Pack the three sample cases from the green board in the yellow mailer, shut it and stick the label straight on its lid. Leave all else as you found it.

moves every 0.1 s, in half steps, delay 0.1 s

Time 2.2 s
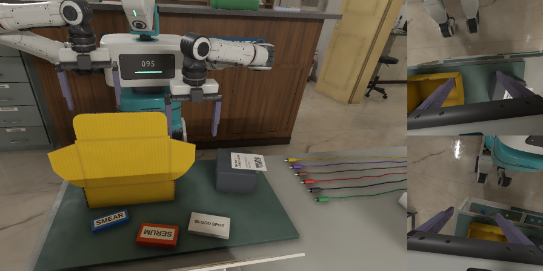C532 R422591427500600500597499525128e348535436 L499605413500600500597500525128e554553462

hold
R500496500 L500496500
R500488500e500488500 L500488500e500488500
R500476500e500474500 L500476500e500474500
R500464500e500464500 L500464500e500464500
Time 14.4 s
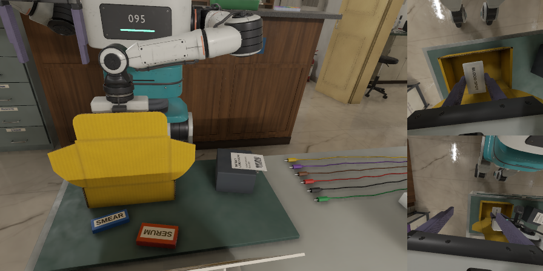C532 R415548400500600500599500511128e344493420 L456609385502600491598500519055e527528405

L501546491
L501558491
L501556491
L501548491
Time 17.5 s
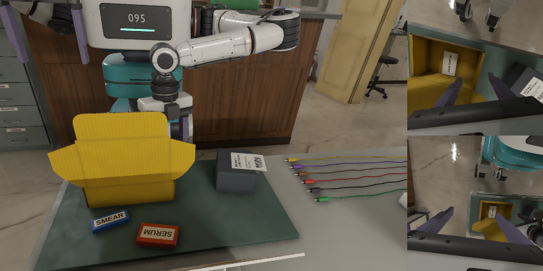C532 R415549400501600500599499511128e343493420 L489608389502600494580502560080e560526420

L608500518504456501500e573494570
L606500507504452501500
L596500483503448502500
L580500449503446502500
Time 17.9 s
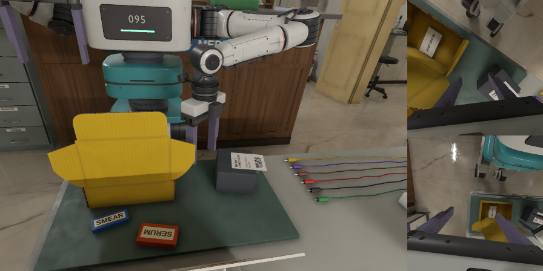C532 R415549400501600500599499511128e344494420 L510608392501600496557502582080e572526433

L554502421504450501500
L529504401503456500500
L498506396500462500500
L468512401500470500500e432502430
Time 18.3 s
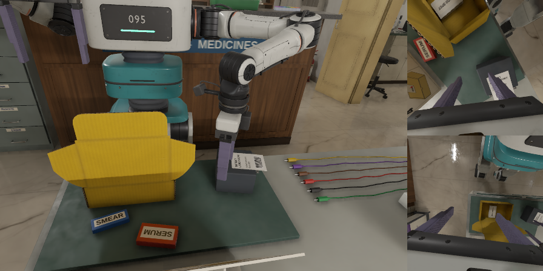C532 R415548400500600500599500511128e344493420 L523608376500600500523500597080e571528432

L441518414500480500500
L420522430498490499500
L406526443
L402526447
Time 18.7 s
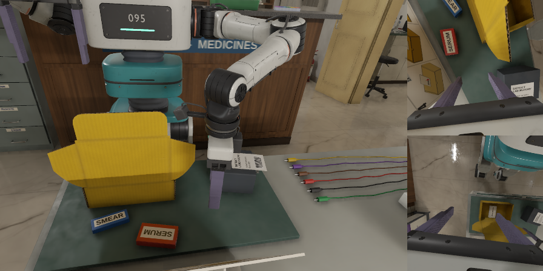C532 R415549400500600500599500511128e344493420 L510612356500600501505499600080e550531414

L402526452
L404526456
L416522462
L437516472
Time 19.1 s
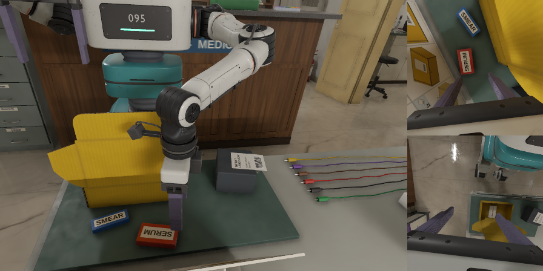C532 R415548400500600500599500511128e344493420 L492617347500600501505499600080e534535407

L460510481
L480506490
L492502494497500500500
L497500498
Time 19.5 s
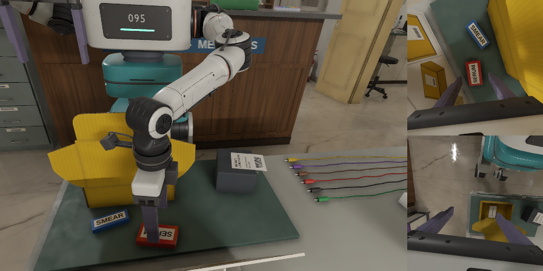C532 R415548400500600500599500511128e344493420 L482620343500600501506499600080e522538404

hold
hold
L500516497500502500500
L500534497
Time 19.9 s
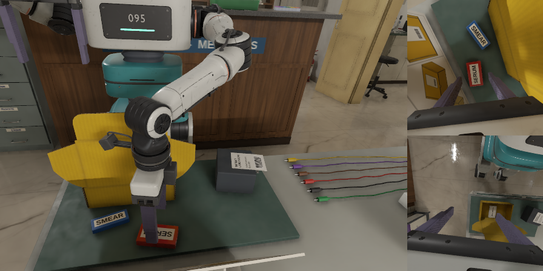C532 R415548400500600500599499511128e344493420 L482620342500600500506500600080e522538404

L500542497500502500500
L500540497
L498536499
L499532502
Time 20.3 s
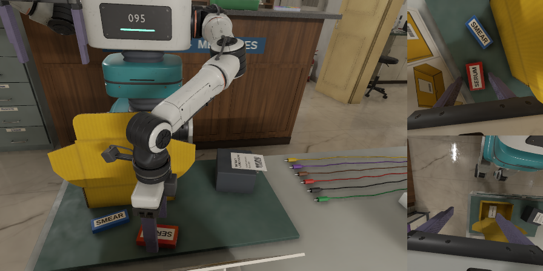C532 R415548400500600500599500511128e344493420 L482628342500600500507500600080e519542404

L502518501
L500506500
hold
hold
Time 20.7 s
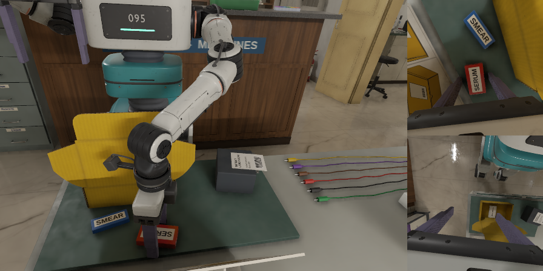C532 R415548400500600500599500511128e344493420 L482632342500600500507500600080e518545405

L500500500500500500460
L500500500500500500460
L500500500500500500460
hold
L500500500500500500460
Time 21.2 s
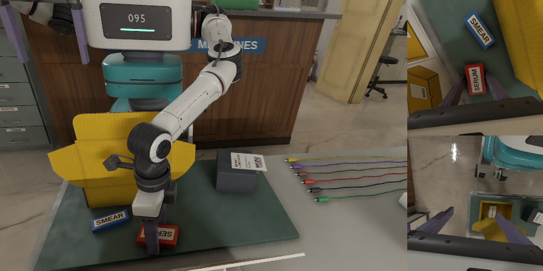C532 R415548400500600500599499511128e344493420 L482632342500600500507500600053e518545405

L500500500500500500490
L500496500500500500490
L502472501500500500490
L508444503500502500500
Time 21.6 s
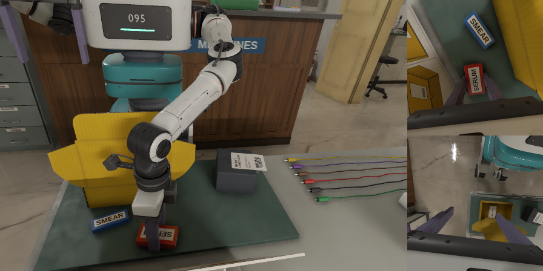C532 R415549400500600500599499511128e344493420 L482631342500600500507500600049e518545405

L530428514500510500500
L553428528502518501500
L575438539502526501500
L588452546502530501500
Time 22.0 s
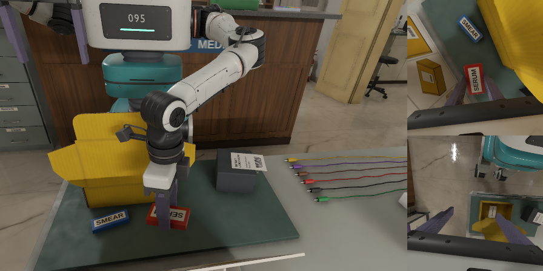C532 R415549400501600500599499511128e343493420 L493615347500600499520501598049e536534407

L594458547503530500500
L594460547503532500500
L590460552503534500500e585470556
L583462562503534500500
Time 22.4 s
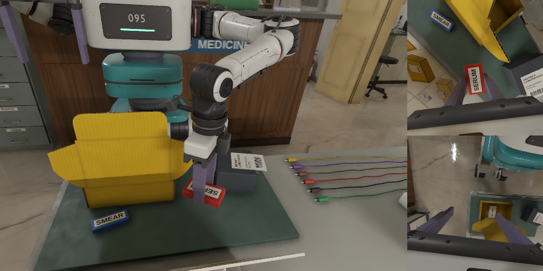C532 R415549400501600500599499511128e343493420 L510607356500600499540501592049e553529415

L565468578503536500500
L544476593503538500500
L517486603503536500500
L489496605503536500500
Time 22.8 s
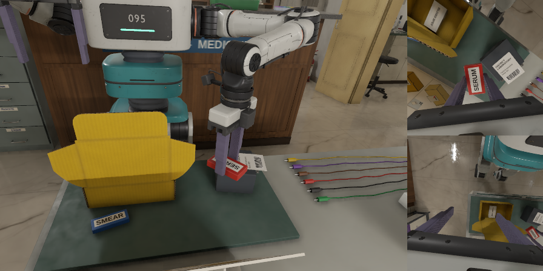C532 R415548400501600500599499511128e344493420 L522600374500600499563501578049e570525430

L455506593503538500500
L430512573503540500500e493496490
L408516540503538500500
L395518509502536501500
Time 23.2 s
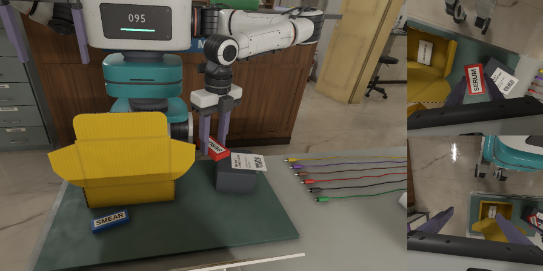C532 R415548400500600500599500511128e344493420 L511602392500600499583500556049e574525435

L391522491502534501500
L391520484499532502500
L395520482499530502500e413506436
L404518483499528502500
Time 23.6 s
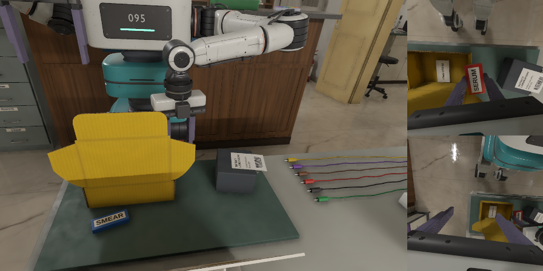C532 R415549400500600500599500511128e344493420 L487606390500600500594500534049e558526419

L423514487499522502500
L445508490499516502500
L472504495
L490502497499502502500
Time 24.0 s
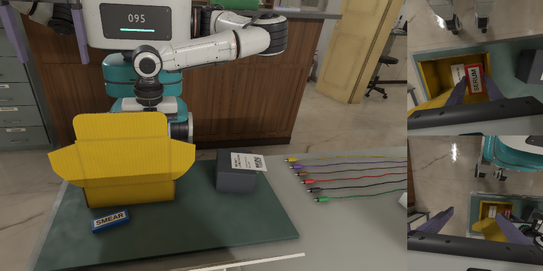C532 R415548400500600500599500511128e344493420 L472609388500600500598500519049e543528410

hold
L500500500
hold
hold
L502524497
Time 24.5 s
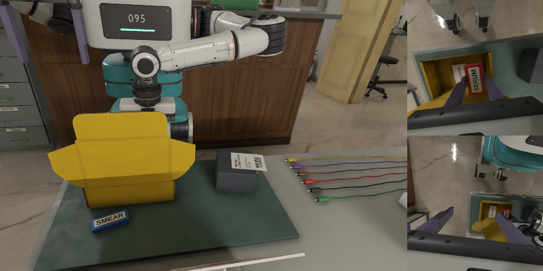C532 R415548400500600500599500511128e344493420 L472609388500600500598500519049e542528410

L503546492
L501556491
L501556491
L506550492
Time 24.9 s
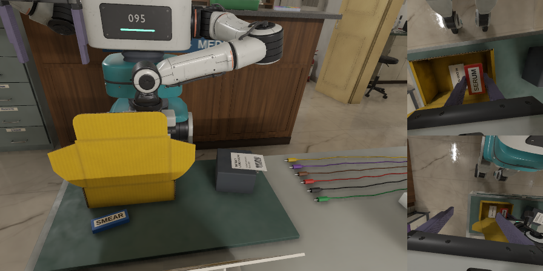C532 R415548400500600500599500511128e344493420 L472619386500600500598500519049e542533409

L509540491
L508532496
L503526500
L501522498
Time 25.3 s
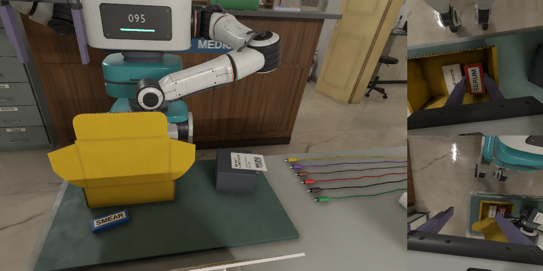C532 R415548400500600500599500511128e344493420 L474628385500600500598500519049e541538410

L500520500
L500514500
hold
hold
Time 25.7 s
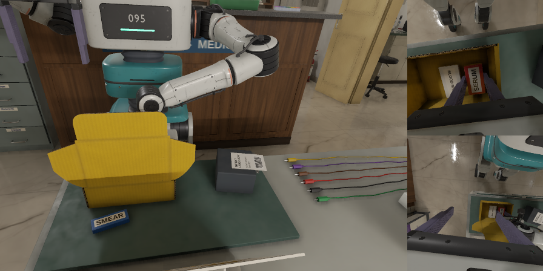C532 R415548400500600500599500511128e344493420 L474631385500600500598500519049e541540410

L500500500500502500510
L500500500500502500505
L500500500500500500500
hold
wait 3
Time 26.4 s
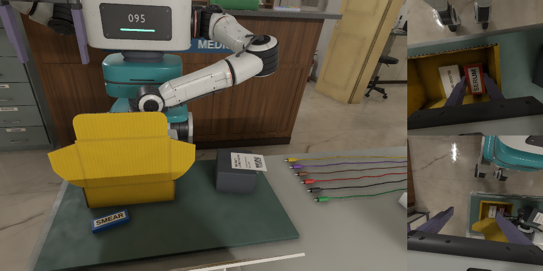C532 R415548400500600500599499511128e344493420 L474631385500600500598500518049e541540410

hold
R502500497 L500496500
R516502477500508500500 L500476500
R533502454500514500500 L500450500
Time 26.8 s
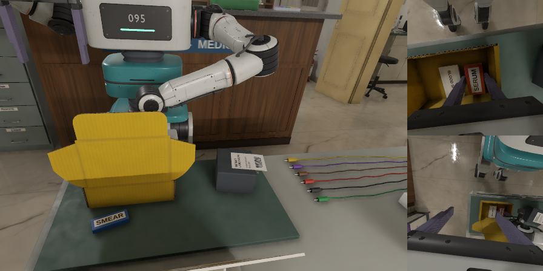C532 R415548400500600500599499511128e344493420 L474631385500600500598500518054e541540410

R546504432500520500500 L500426500
R557504417500526500500e568486460 L506412502
R561504411498528499500e577486461 L525416510
R562504409497526500500e580494461 L548426519
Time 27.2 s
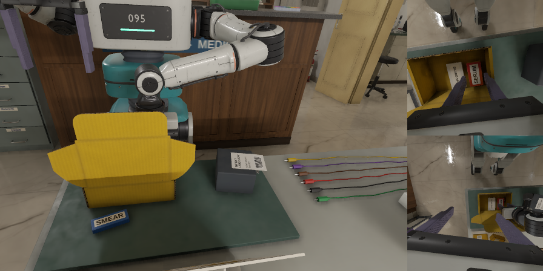C532 R427549384500600501600500493128e360490410 L475614385500600499598500518054e545530411

R562504409497528500500e584500462 L568446529
R564506411498528499500e589504465 L583466535
R564506411498528499500 L589476537
R562508409496528499500 L589476537e576486566
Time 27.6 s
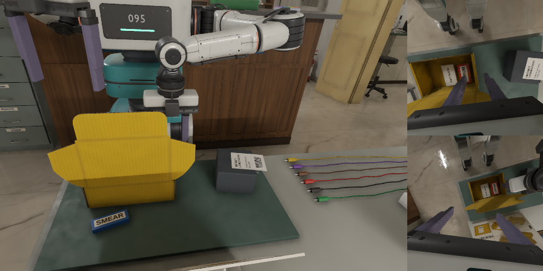C532 R439550367500600501597500475128e374491404 L488604391500600499598501518054e557525419

R560522413496530499500 L589476537e569488572
R554540418497534500500 L589476537e565490578
R543568437498536499500 L589478537
R530588455497534498500 L589476537
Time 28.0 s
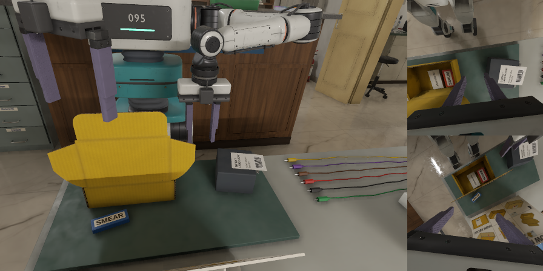C532 R453557346500600501587501450128e401500397 L510597400499600499598501518054e577523440

R516600474496532499500 L585476536
R505606489497530500500 L578478531
R500610497498528499500 L563484525
R500610497498528499500 L543488519
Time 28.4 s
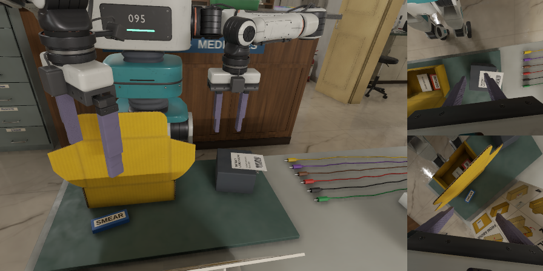C532 R456577342500600501574501433128e402508394 L526593407499600499598501518054e584525455

R500608500498528499500e498540489 L523494509
R500608500498526499500e504540491
R500604500500526500500
R500598500500524500500
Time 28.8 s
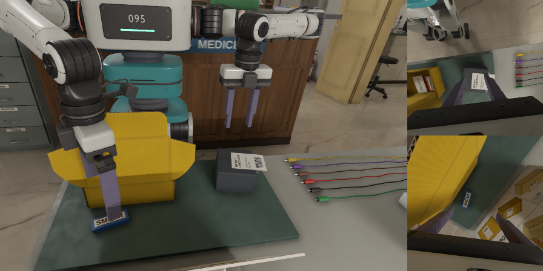C532 R456601342500600500558500419128e402518392 L532591409500600499598501518054e586526462

R501576498498518499500
R500552500498514499500
R500528500
R500512500500502500500
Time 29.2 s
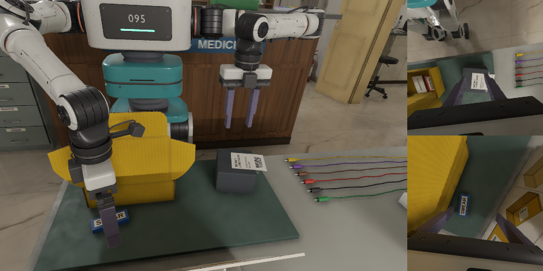C532 R456618342500600500545500411128e404527391 L532591409500600500598500518054e586526462

R498502499
hold
hold
hold
R502516504
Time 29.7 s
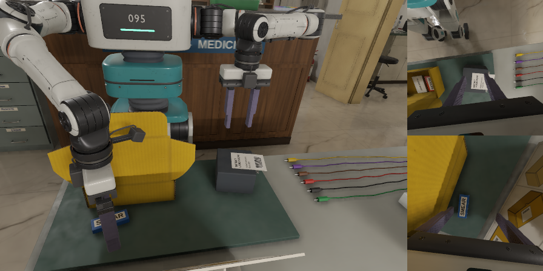C532 R456620342500600500544500410128e404528391 L532591409500600500598500518054e586526462

R504534505
R504542505
R503538502
R500536503
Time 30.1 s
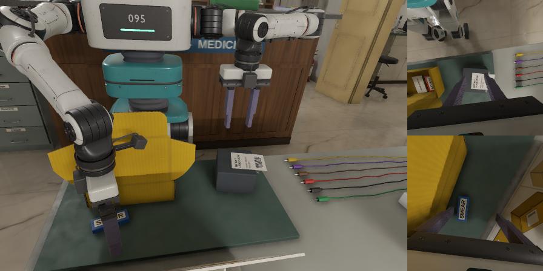C532 R456627343500600500544500410128e406533391 L532591409500600500598500518054e586526462

R500530500
R500518500
hold
hold
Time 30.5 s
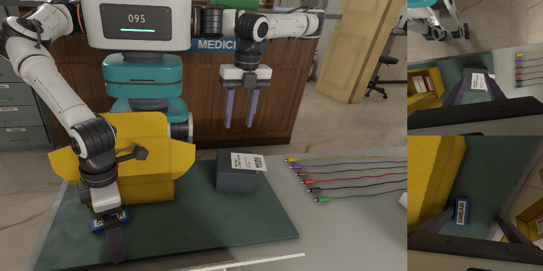C532 R456632343500600500545500410128e406536391 L532591409500600500598500518054e586526462

R500500500500500500460
R498500499500500500460
R500500500500500500460
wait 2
R500500500500500500460
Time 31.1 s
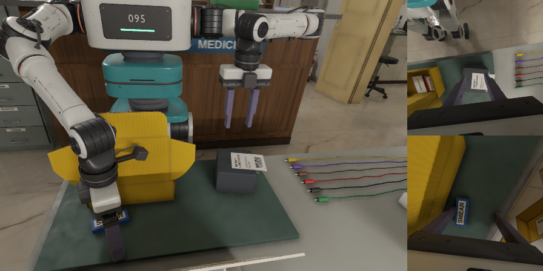C532 R456632343500600500544500410106e406536391 L532591409500600500598500518054e586526462

R500500500500500500460
R500500500500500500460
R500500500500500500460
R500500500500500500460
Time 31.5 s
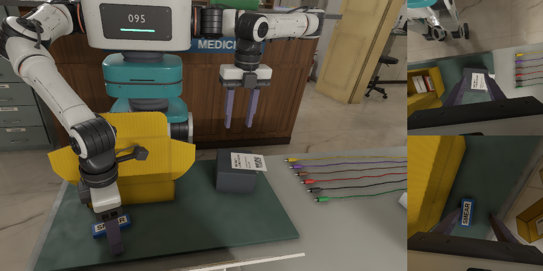C532 R456632343500600500545500410074e406536391 L532591409500600500598500518054e586526462

R500500500500500500460
R500500500500500500460
R500500500500500500460
R500500500500500500460
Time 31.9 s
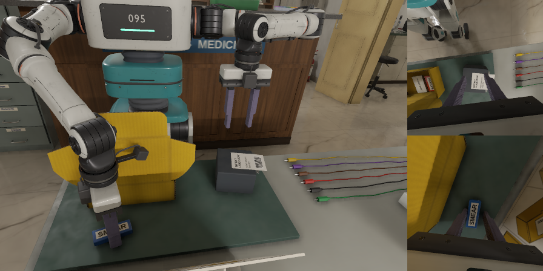C532 R456632343500600500545500410045e406536391 L532591409500600500598500518054e586526462

R500500500500500500490
R500500500500500500490
R500496500500500500490
R500472500
R500442500
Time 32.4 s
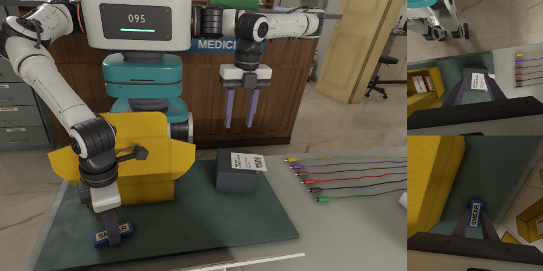C532 R456632343500600500545500410033e406536391 L532591409500600500598500518054e586526462

R498416499
R500400500
R500392500
R500390503
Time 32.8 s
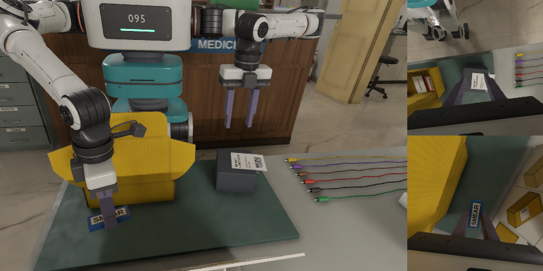C532 R456614343500600499545499410033e402525391 L532591409500600500598500518054e586526462

R499390502e499440509
R500392500e503444512
R500392500e505450513
R500390500
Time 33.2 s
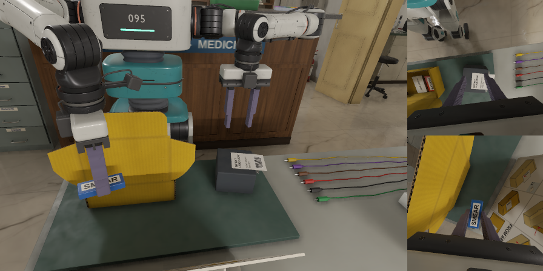C532 R456587343500600500545499411033e401509394 L532591409500600500598500518054e586525462

R500390500
R500392503
R496396512500496500500
R491404526500490500500
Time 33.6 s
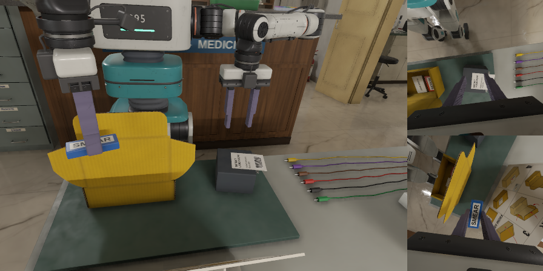C532 R456566343500600500545500411033e403502396 L532591409500600500598500518054e586525462

R480438552502480501500
R471474578502470501500e424454520
R466492592500464500500
R463500599502460501500
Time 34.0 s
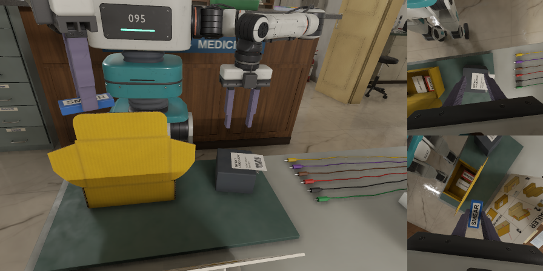C532 R452552354500600499557499418033e394492401 L532592409500600500598500518054e586526462

R464516602503456500500
R466538596504450501500
R473564576503448502500e444516502
R482588553502448501500e463530490
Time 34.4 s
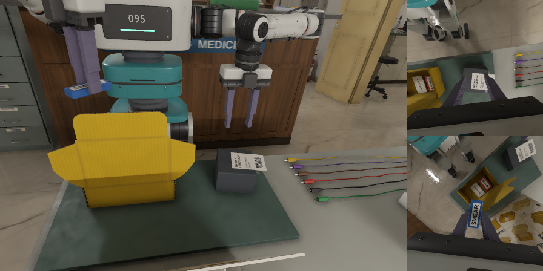C532 R444555375500600499581499442033e375489405 L532591409500600500598500518054e586526462

R491604530503450500500e480544480
R496610512503454500500e493550475
R498612503502458501500
R500610500500460500500
